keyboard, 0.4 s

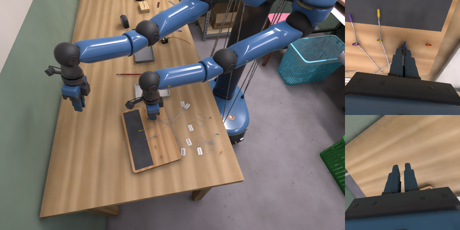R -365 597 414, -20 96 -19, 8 21 97, 14. L -87 707 437, -3 100 -1, -22 0 97, 8. Camera 739, 0 85 53, 100 0 0

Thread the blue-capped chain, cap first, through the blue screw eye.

L> r4
